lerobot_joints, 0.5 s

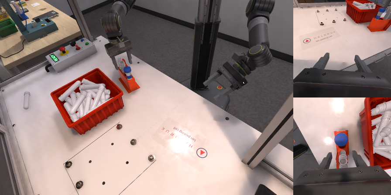R joints 6 46 91 46 -97 -31, 430 -492 983, 0 0 -100, 55 -84 0, 64. L joints 28 -13 55 43 -59 -77, 585 -95 937, 26 -77 -58, -95 -31 0, 80. Torso joints 910. Camera 1092 -258 1477, -65 -15 -74, -7 99 -14
{"right_j1.pos": 6.5, "right_j2.pos": 46.3, "right_j3.pos": 91.2, "right_j4.pos": 46.2, "right_j5.pos": -96.8, "right_j6.pos": -30.9, "right_grip.pos": 58, "left_j1.pos": 28.3, "left_j2.pos": -13.3, "left_j3.pos": 54.5, "left_j4.pos": 43.1, "left_j5.pos": -59.1, "left_j6.pos": -76.7, "left_grip.pos": 73, "t1.pos": 909.6}

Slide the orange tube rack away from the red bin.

{"right_j1.pos": 6.6, "right_j2.pos": 41.5, "right_j3.pos": 84.8, "right_j4.pos": 41.2, "right_j5.pos": -92.2, "right_j6.pos": -35.6, "right_grip.pos": 58, "left_j1.pos": 28.4, "left_j2.pos": -13.3, "left_j3.pos": 54.5, "left_j4.pos": 43.1, "left_j5.pos": -59.1, "left_j6.pos": -76.7, "left_grip.pos": 73, "t1.pos": 909.7}
